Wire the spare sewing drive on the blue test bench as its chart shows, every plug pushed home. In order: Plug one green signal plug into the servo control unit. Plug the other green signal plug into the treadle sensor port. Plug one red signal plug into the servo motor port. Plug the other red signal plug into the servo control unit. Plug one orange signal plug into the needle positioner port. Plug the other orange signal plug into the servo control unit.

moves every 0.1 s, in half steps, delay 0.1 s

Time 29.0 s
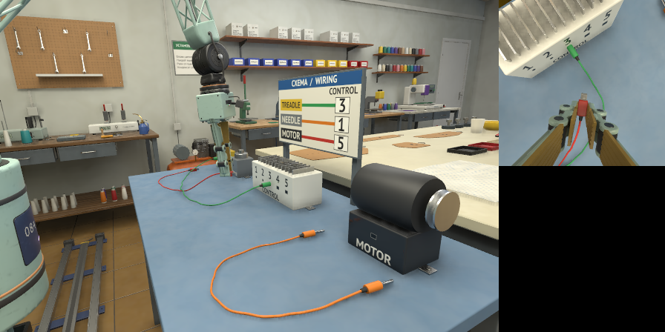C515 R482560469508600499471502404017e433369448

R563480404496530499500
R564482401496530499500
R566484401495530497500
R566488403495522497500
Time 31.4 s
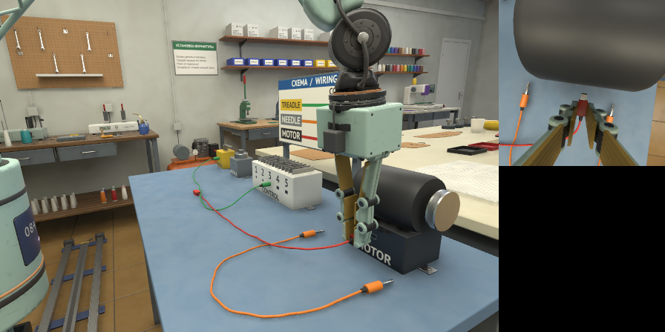C515 R551571374507600504544501410017e471394378

hold
hold
hold
hold
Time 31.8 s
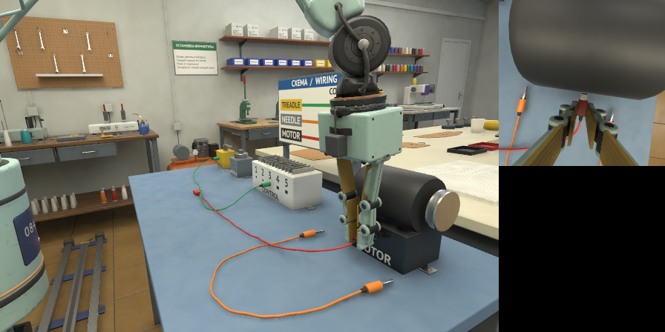C515 R552572375508600504544500410017e472396379

R502500501
R507500504
R512500505
R514500506
R519500509
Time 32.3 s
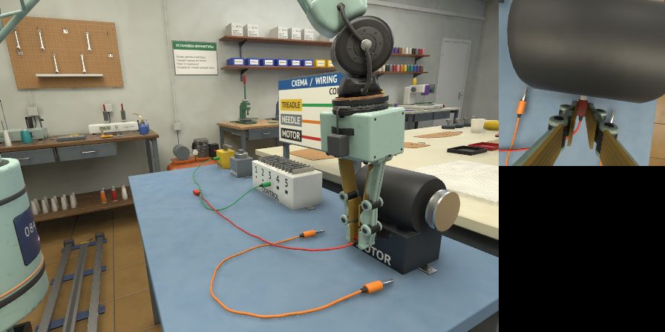C515 R554572376508600504544500410017e473396380

R524500512
R524500510
R519500509
R519500509
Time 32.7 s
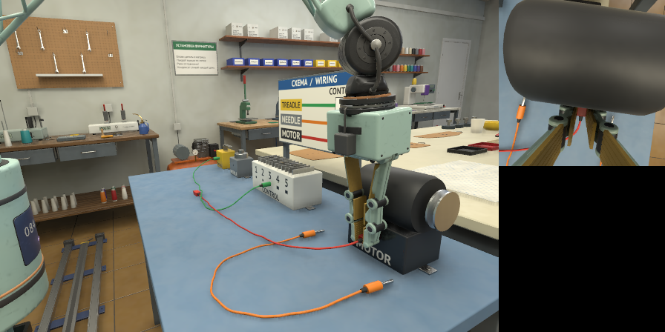C515 R556572377506600504544500410017e474398381

hold
R507500502
R499500498
R498500499
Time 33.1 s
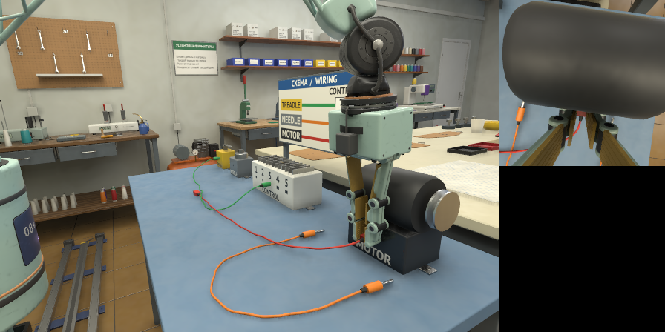C515 R557572377507600504544500410017e475399381

hold
hold
R498498501500500500519
hold
hold
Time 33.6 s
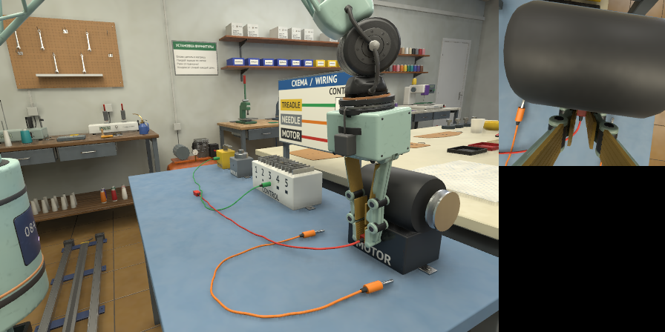C515 R557572377508600504544500410017e474398381

hold
R500500500
hold
R497492497500500500524
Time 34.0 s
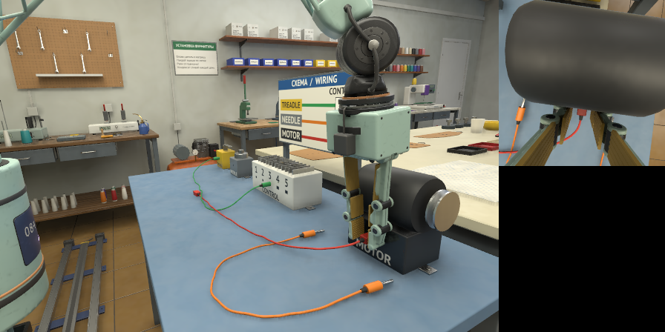C515 R557572377508600504544500410036e474398381

R488478495
R477468498
R464466512
R448474535501492502500
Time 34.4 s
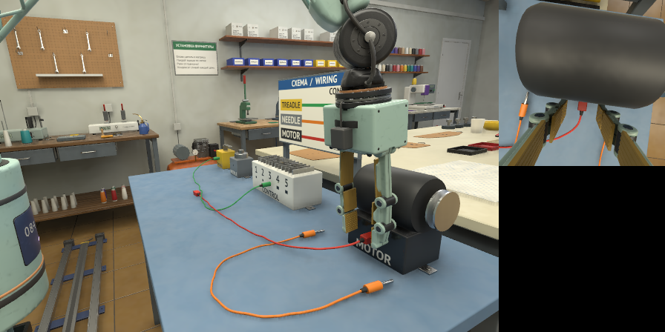C515 R555569377508600504544500410060e471394381

R432480560501482502500
R422488578501472502500
R420494585501466502500
R420498586501462502500
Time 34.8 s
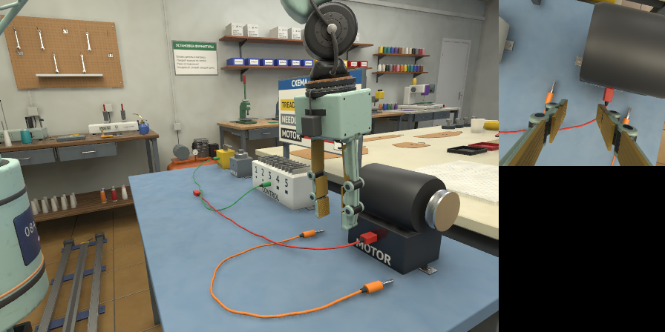C515 R543564385508600505551500414060e464385387

R421500588501460504500
R421500588501460504500
R423500588501460504500
R421502588501460504500
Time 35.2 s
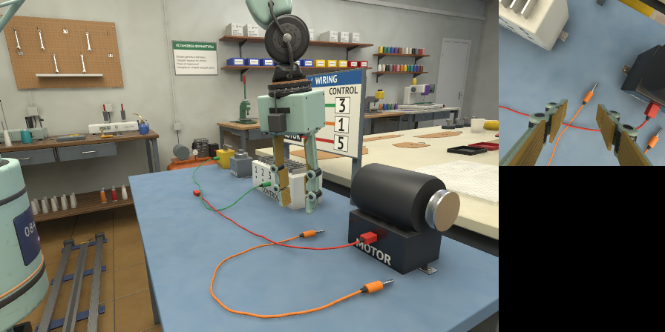C515 R527564403508600506572498431060e458378398

R423500588503460503500
R421500588503460503500
R423500588503462503500
R421500590501462504500
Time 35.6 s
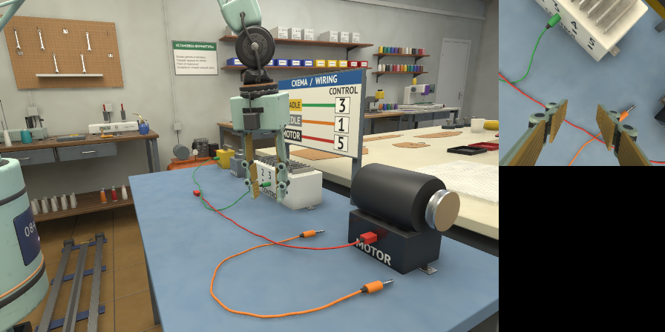C515 R509564424506600507590498457060e452374410

R421500588501460504500
R421500588501460504500
R423500588503460503500
R423500590503460503500
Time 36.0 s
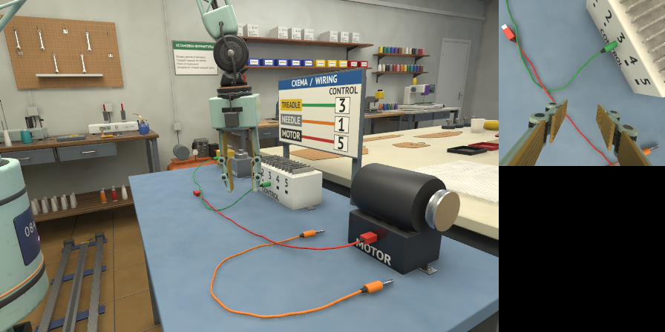C515 R494564439503600507598498480060e446371423

R423500590503460503500
R421500590503460503500
R421500590503460503500
R421502590503462503500
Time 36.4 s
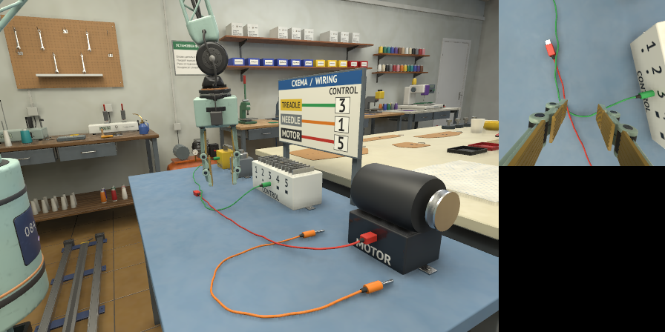C515 R478564458501600508600498508060e439369437

R423504590501462504500
R426512585501466504500
R434526576503474503500
R451536557503484503500
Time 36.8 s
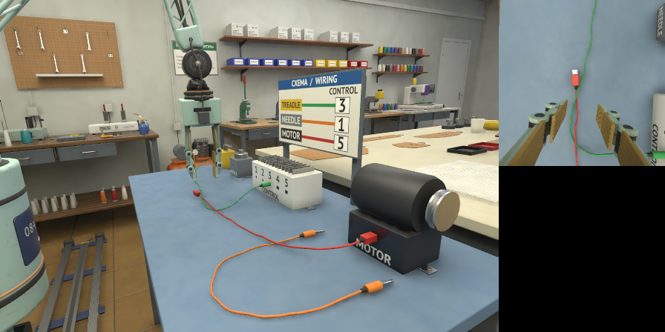C515 R460565478499600507593499537060e430369452

R476540532
R491530513503498503500
hold
hold
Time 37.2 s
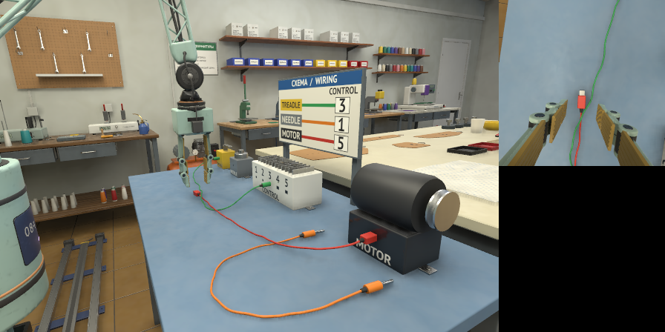C515 R453573485497600507590500544060e431374461

hold
R502500501
hold
R501500502500500500469
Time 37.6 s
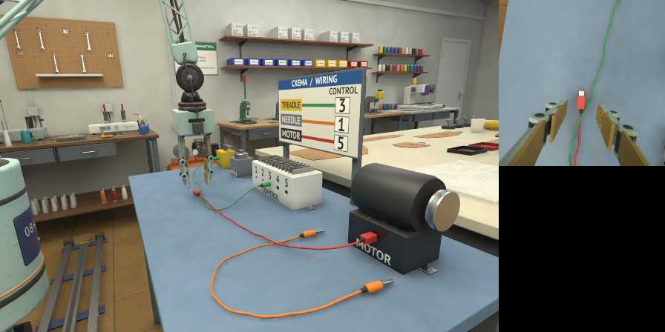C515 R453573485496600507590500544060e432374461

R496502507500498500500
R488504516500496500500
R480506524500494500500
R474508532500492500500
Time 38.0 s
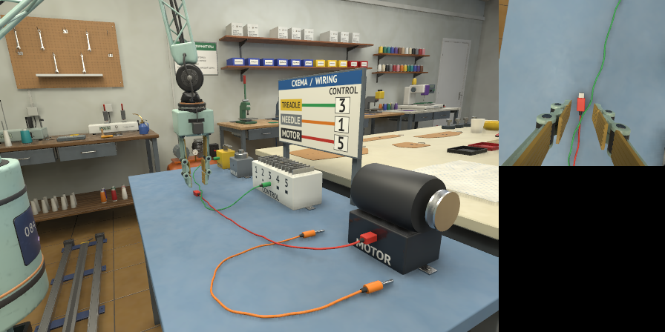C515 R452573486496600508589500545044e431375462

R471512537500490500500
R472518535500490500500
R480528524502492501500
R489536513502496501500
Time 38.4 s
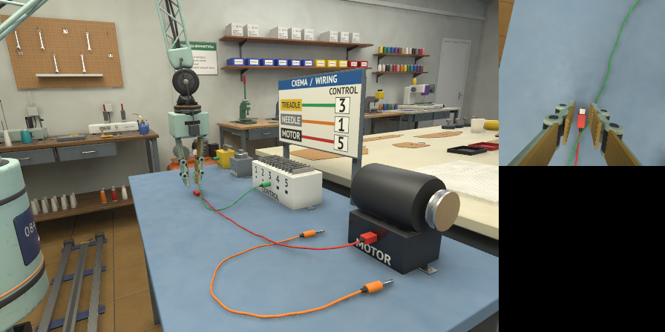C515 R447575493496600507586500550029e428377469

R497532505
R501522504
R505510503
R507504502
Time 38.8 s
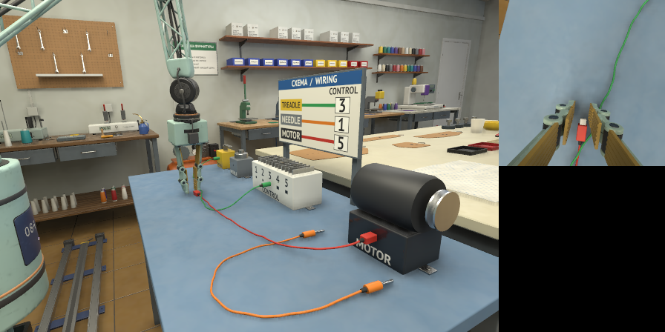C515 R445582496496600507585500553029e431382473

R509500495
R513500488
R517500479
R519500472
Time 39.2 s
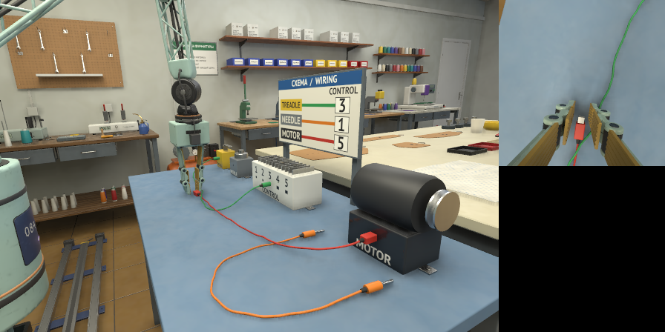C515 R447583495495600508585500553029e433383473

R520500467
R520500467
R517500472
R513500480
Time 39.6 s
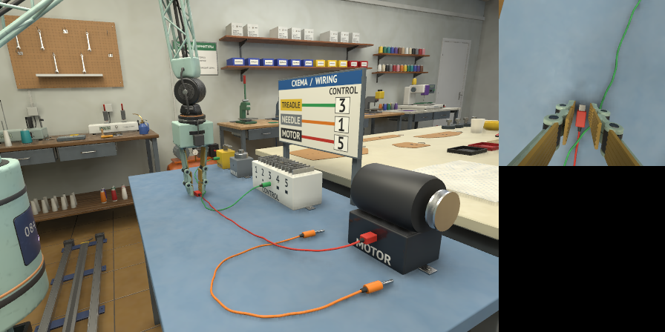C515 R451582489495600508585500553029e437383467

R505502488
hold
hold
hold
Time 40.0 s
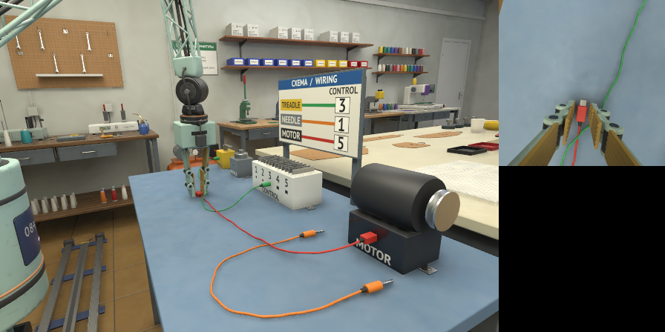C515 R453582486495600508585500552029e438383465

R503502495
R508502492
R509502489
R507504490
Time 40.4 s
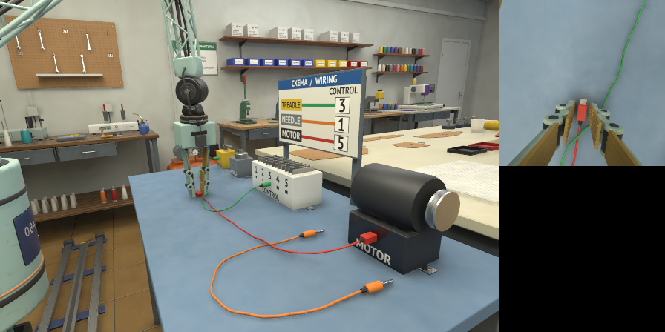C515 R453583485495600508585500552029e439383465

R504504493
R503504495500502500490
R501504498500502500490
R502504499500500500490
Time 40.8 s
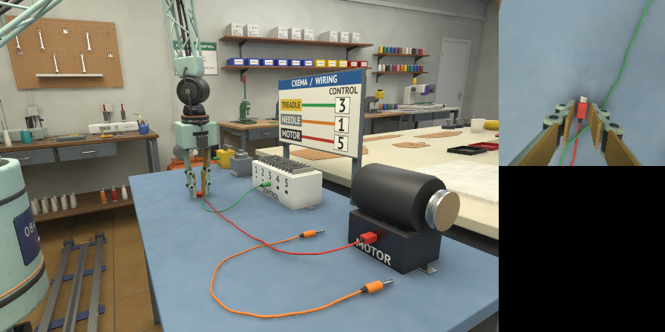C515 R454583484495600508585500552029e440383464

R500504500499500498474
R500502500
hold
hold
